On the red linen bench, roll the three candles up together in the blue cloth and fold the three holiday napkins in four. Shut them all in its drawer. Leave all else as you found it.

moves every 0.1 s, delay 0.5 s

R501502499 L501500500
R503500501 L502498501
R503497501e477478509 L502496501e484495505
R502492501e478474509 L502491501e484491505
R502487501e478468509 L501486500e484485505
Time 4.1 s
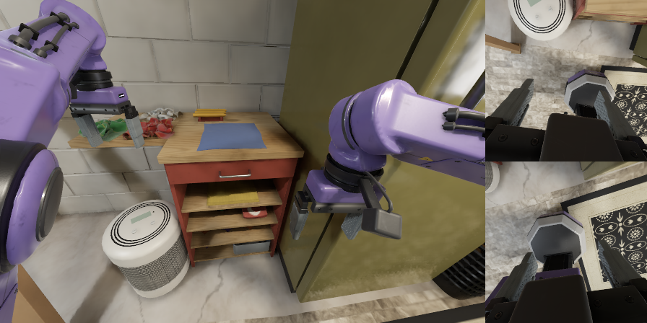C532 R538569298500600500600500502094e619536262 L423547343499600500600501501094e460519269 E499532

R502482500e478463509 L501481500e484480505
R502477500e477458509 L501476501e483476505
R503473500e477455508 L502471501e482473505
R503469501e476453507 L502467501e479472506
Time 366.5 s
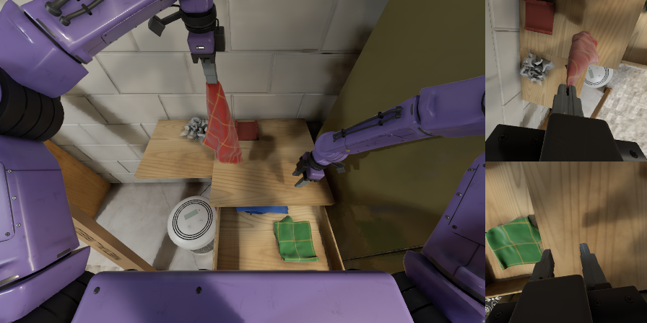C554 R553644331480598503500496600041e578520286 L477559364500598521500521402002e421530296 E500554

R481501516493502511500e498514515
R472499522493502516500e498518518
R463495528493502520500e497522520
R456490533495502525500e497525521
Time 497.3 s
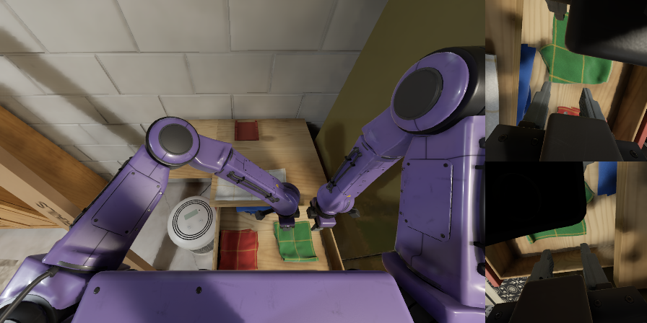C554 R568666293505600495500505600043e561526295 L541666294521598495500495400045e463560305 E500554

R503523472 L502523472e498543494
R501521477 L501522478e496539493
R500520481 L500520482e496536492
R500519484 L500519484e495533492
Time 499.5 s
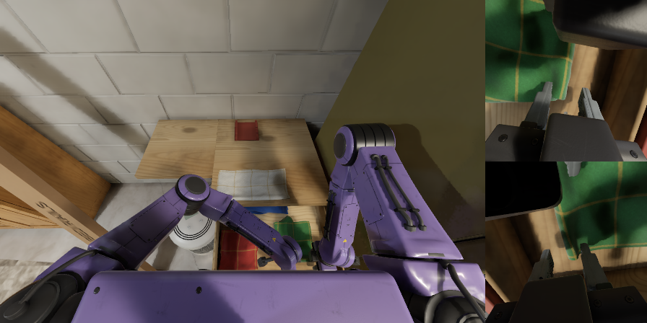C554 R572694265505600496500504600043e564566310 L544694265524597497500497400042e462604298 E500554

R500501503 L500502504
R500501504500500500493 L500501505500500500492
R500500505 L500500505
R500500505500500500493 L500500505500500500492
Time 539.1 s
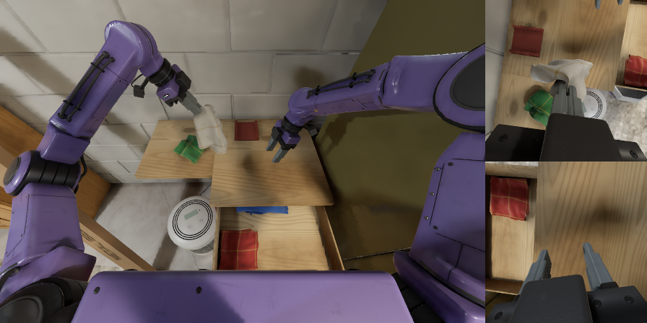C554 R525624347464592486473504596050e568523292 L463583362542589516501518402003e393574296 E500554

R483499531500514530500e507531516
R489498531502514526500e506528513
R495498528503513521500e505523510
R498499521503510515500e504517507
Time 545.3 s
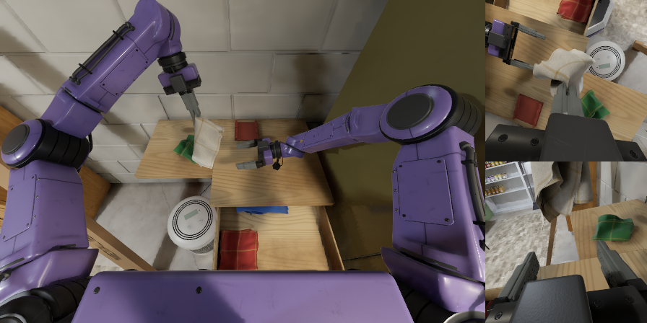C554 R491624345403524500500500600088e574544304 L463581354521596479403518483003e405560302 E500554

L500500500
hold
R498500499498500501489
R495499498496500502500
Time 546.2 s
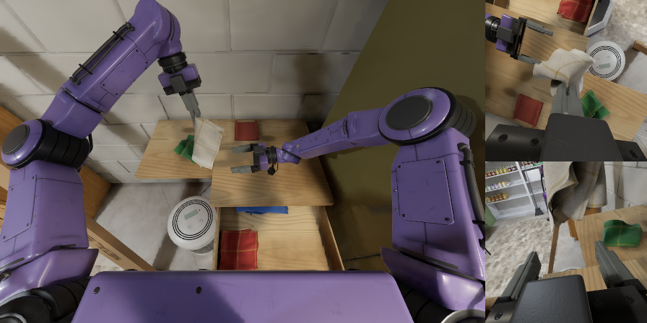C554 R488624342402520500500501600077e574545304 L463582354521596479403518483003e405560302 E500554

R483498492486499508500
R484498492487500508489
R485498492487500508500e495516505
R487498493489500507489
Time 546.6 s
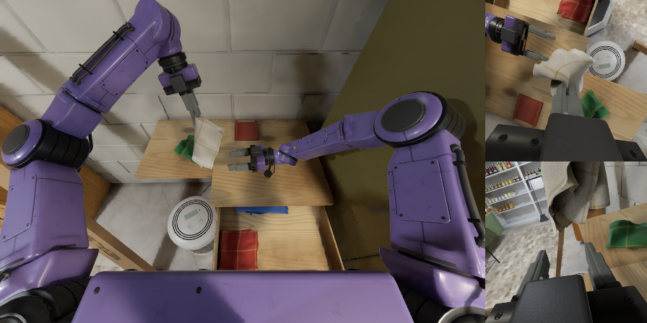C554 R485624341401515498500510599055e574548305 L463582354521596479403518483003e405560302 E500554

R489498495491500505500
R492499497494500503500
hold
hold
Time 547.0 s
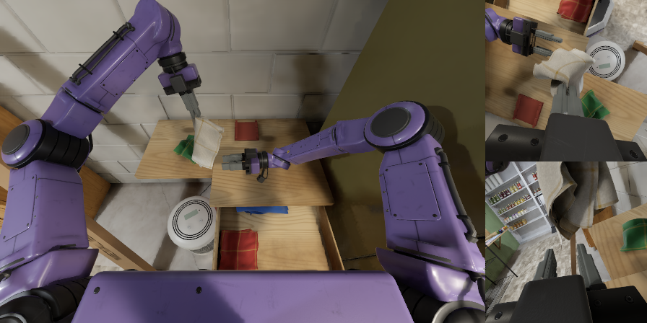C554 R479623338400505496497526597033e573554307 L463582354521596479403518483003e405560302 E500554

R500500499
hold
hold
R493500499
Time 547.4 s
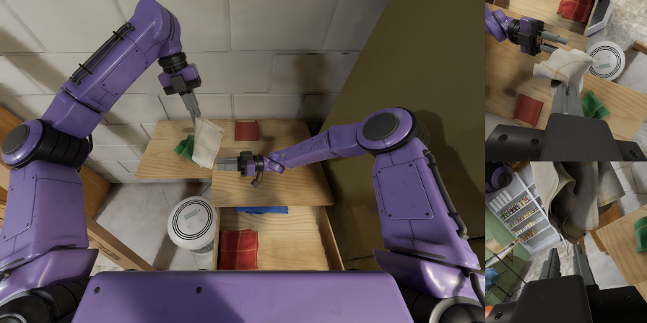C554 R475623337400498496495537593022e572558308 L463582354521596479403518483003e405560302 E500554

R485501498
R478501497
R477501497
R478500497
R482500498
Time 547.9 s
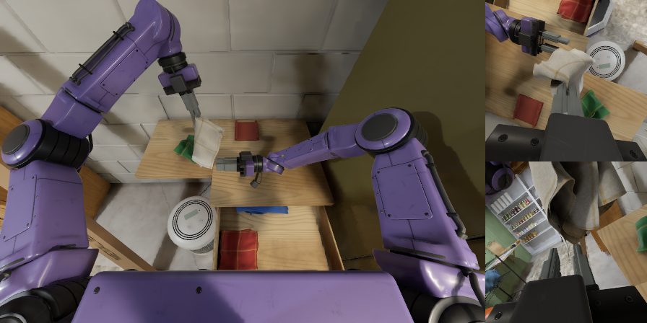C554 R475623336400497496495538593022e572558308 L463582354521596479403518483003e405560302 E500554

R489500499
hold
hold
hold
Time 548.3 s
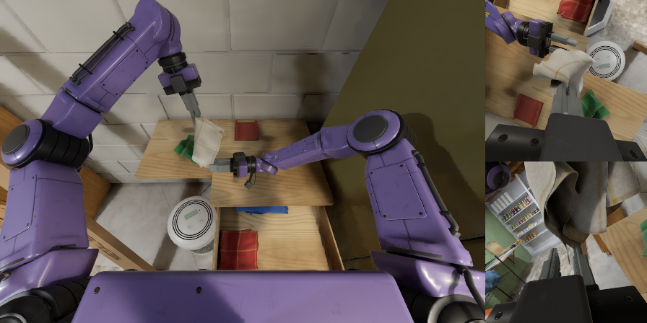C554 R468623335400497496495537593022e569559309 L463582354521596479403518483003e405560302 E500554

R500500500500500501487
hold
hold
R500500500500500500500
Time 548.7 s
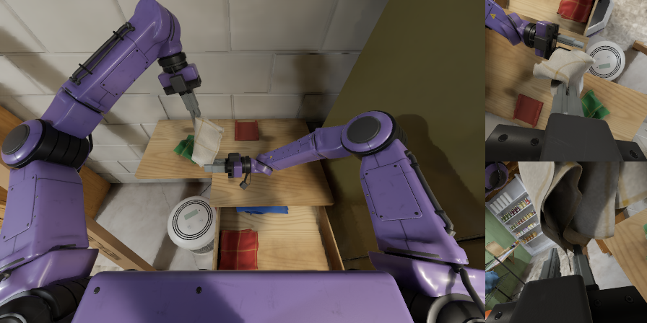C554 R464623335400497496495538593022e566561310 L463582354521596479403518483003e405560302 E500554

R500500500500500500495
hold
hold
hold
hold
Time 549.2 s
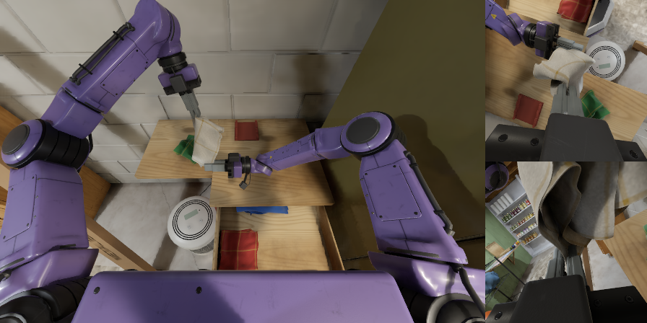C554 R464623335400497496495538593009e566561310 L463582354521596479403518483003e405560302 E500554

hold
hold
hold
hold
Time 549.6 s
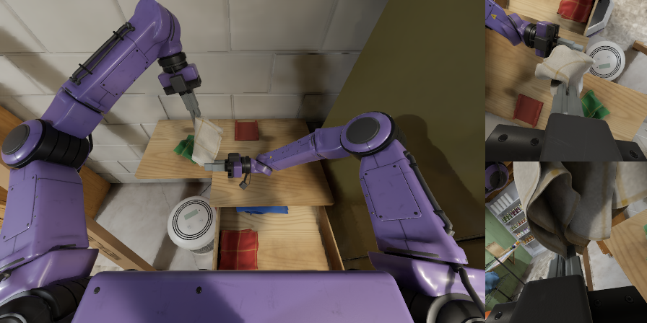C554 R464623335400497496495538593006e566561310 L463582354521596479403518483003e405560302 E500554

hold
hold
hold
hold
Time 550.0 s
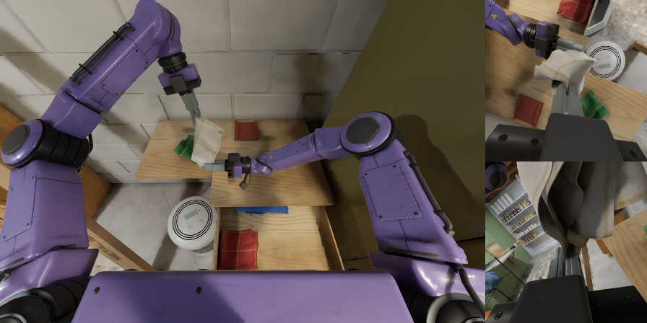C554 R464623335400497496495538593006e566561310 L463582354521596479403518483003e405560302 E500554

hold
hold
hold
hold
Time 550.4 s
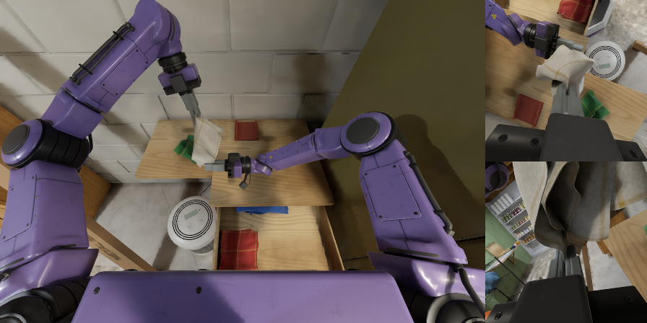C554 R464623335400497496495538593006e566561310 L463582354521596479403518483003e405560302 E500554

hold
hold
hold
hold
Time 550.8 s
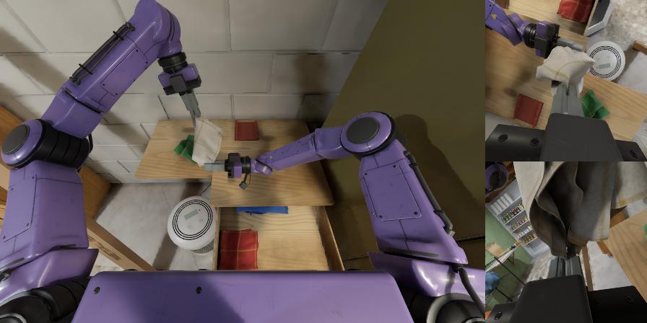C554 R464623335400497496495538592006e566561310 L463582354521596479403518483003e405560302 E500554

hold
hold
hold
hold
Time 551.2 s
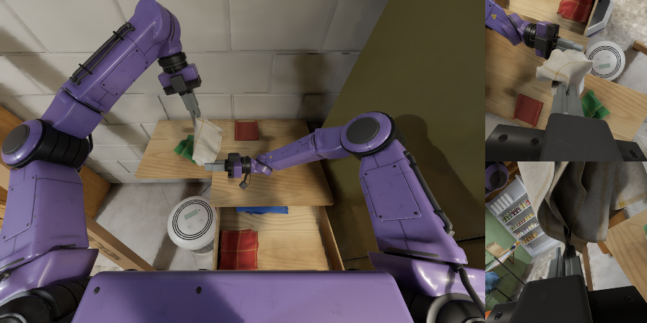C554 R464623335400497496495537593006e566561310 L463582354521596479403518483003e405560302 E500554

hold
hold
hold
hold
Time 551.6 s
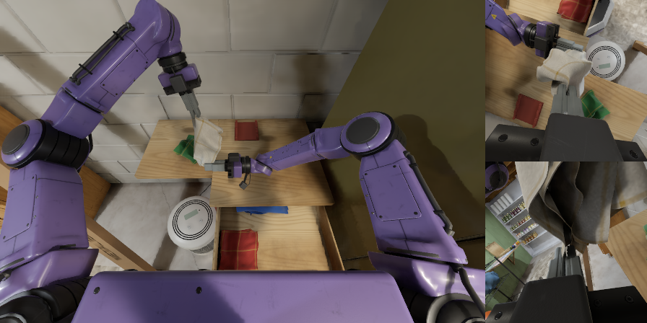C554 R464623335400497496495538593006e566561310 L463582354521596479403518483003e405560302 E500554

hold
hold
hold
hold
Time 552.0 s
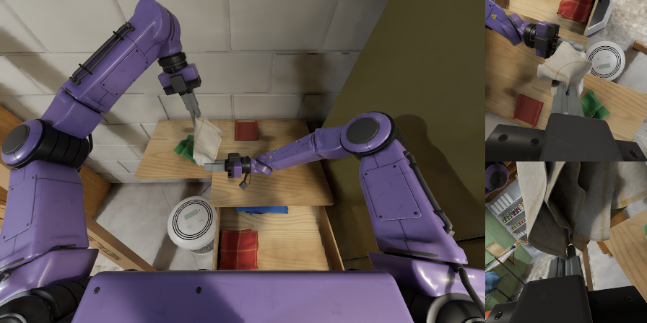C554 R464623335400497496495538593006e566561310 L463582354521596479403518483003e405560302 E500554

hold
hold
hold
hold
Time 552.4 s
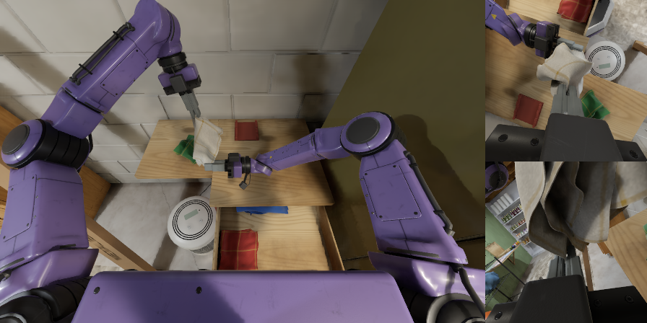C554 R464623335400497496495538592006e566561310 L463582354521596479403518483003e405560302 E500554

hold
hold
hold
hold
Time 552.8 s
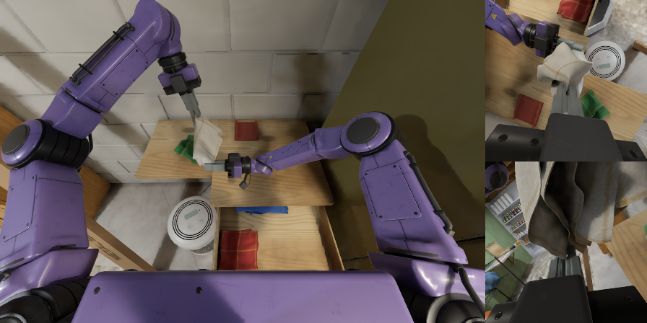C554 R464623335400497496495538593006e566561310 L463582354521596479403518483003e405560302 E500554

hold
hold
hold
hold
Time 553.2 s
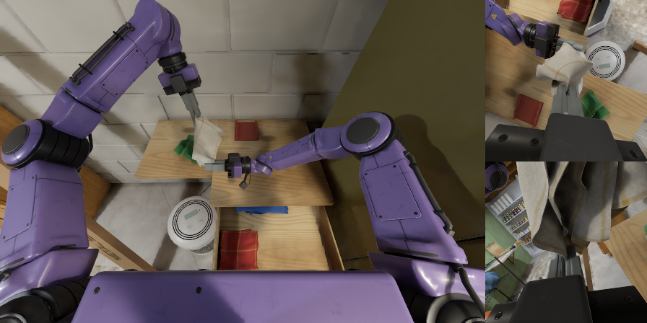C554 R464623335400497496495538593006e566561310 L463582354521596479403518483003e405560302 E500554

hold
hold
hold
hold
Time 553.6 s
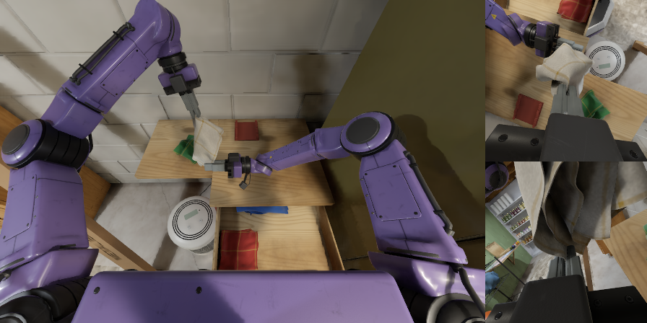C554 R464623335400497496495538593006e566561310 L463582354521596479403518483003e405560302 E500554

hold
hold
hold
hold
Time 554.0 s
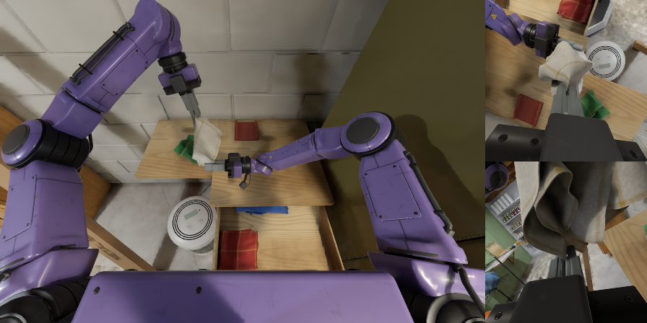C554 R464623335400497496495538593006e566561310 L463582354521596479403518483003e405560302 E500554

hold
hold
hold
hold
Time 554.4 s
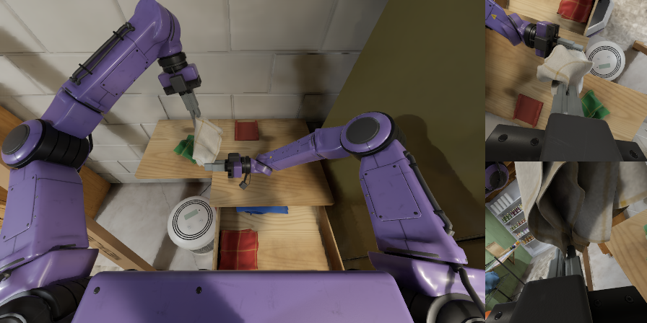C554 R464623335400497496495538593006e566561310 L463582354521596479403518483003e405560302 E500554

hold
hold
hold
hold
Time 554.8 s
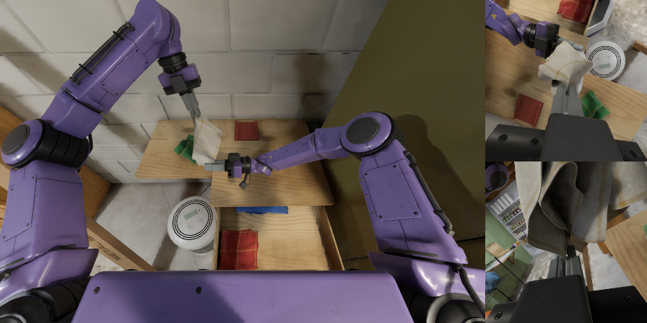C554 R464623335400497496495538593006e566561310 L463582354521596479403518483003e405560302 E500554

hold
hold
hold
hold
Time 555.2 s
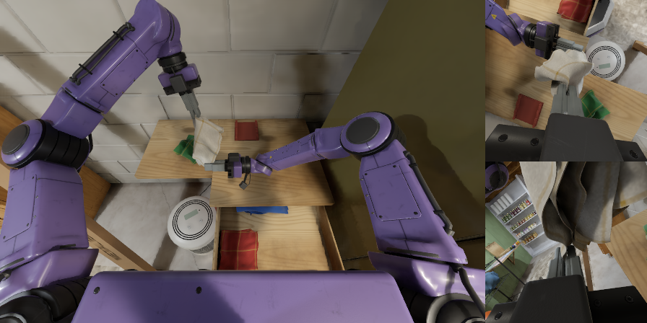C554 R464623335400497496495538593006e566561310 L463582354521596479403518483003e405560302 E500554

hold
hold
hold
hold
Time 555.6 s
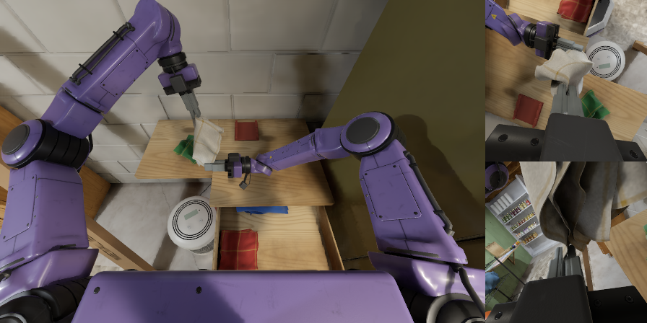C554 R464623335400497496495538593006e566561310 L463582354521596479403518483003e405560302 E500554

hold
hold
hold
hold
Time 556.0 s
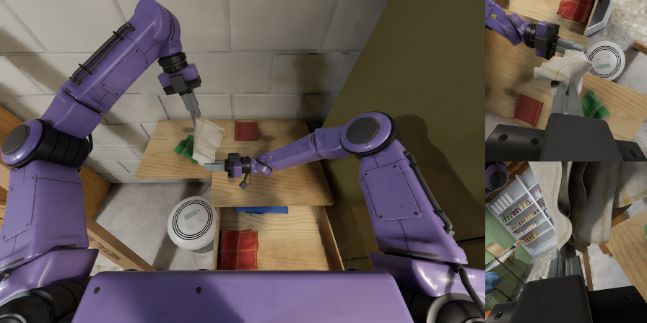C554 R464623335400497496495538593006e566561310 L463582354521596479403518483003e405560302 E500554

hold
hold
R507497503501500498500 L501500501500499500500
R513494506502500496500 L503500503500497500500
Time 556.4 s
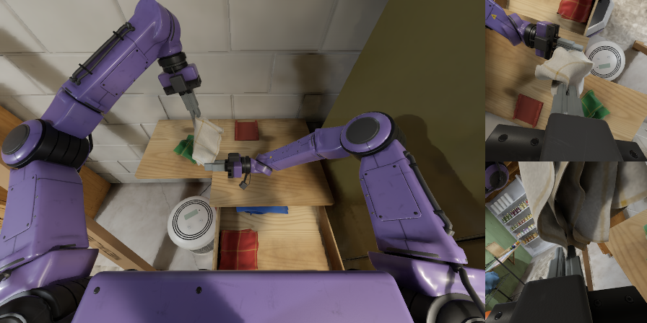C554 R464623335400497496495538593005e566561310 L463582354521596479403518483003e405560302 E500554

R521491511504500494500e507477495 L505500505500496500500
R525489513505499493500e507473493 L506501506500495500500
R529488515506499492500 L506501507500494500500
R531487516506499491500 L506501507500493500500
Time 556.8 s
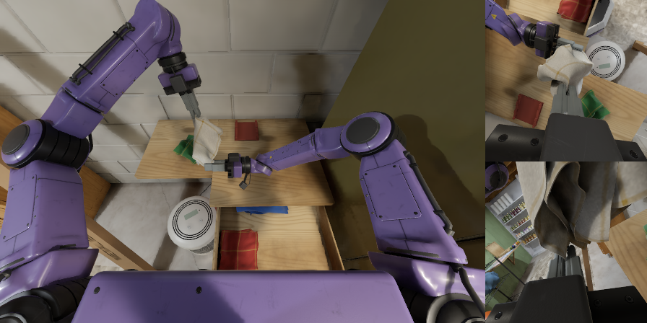C554 R464623335400497496495538593006e566561310 L463582354521596479403518483003e405560302 E500554

R531485516506499490500 L505501507500493500500
R530485515506499490500 L504501506500492500500
R529483514506499488500 L503501506500492500500
R528482513506498487500 L501501505500492500500
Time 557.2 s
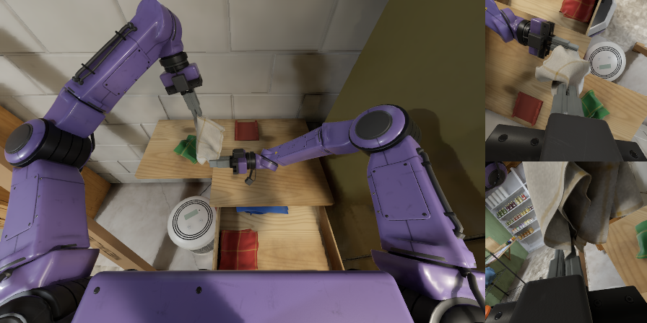C554 R471620339400504496497534594006e569553308 L464582355522596480404518478003e407560303 E500554

R528479513507498485500e495463481 L501502505499491500500
R528478513507497484500e491463480 L500502505499491500500
R528476512507497483500 L500503505499490499500
R527476512507497482500 L500502505499490499500
